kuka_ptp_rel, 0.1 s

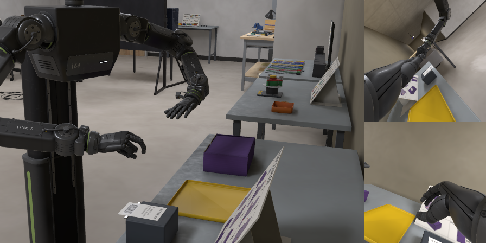R joints -1 52 -37 118 -22 0 85, 431 -105 1030, 34 68 -66, 72 26 64, 23, tips 13 22 105, 20 57 105, 5 57 106, -8 33 55, -18 33 50. L joints -4 78 -32 120 -45 33 88, 338 198 1022, 10 -42 -90, -22 88 -43, 25, tips 47 -87 63, 22 -121 81, 4 -129 86, -14 -122 82, -33 -103 72. Torso joints 888. Base. Camera 1257 -975 1458, -59 76 -27, 79 61 2

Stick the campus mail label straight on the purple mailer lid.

R: PTP_REL {A1 0.25, A2 -0.03, A3 -0.23, A4 -0.08, A5 0.02, A6 -0.10, A7 0.02}
R: GRIP(22.3)
L: PTP_REL {A1 0.08, A2 -0.11, A3 0.01, A4 -0.20, A5 0.02, A6 0.19, A7 -0.01}
L: GRIP(25.7)
SET_base({forward -0.4, left -12.1, turn_left -0.98})
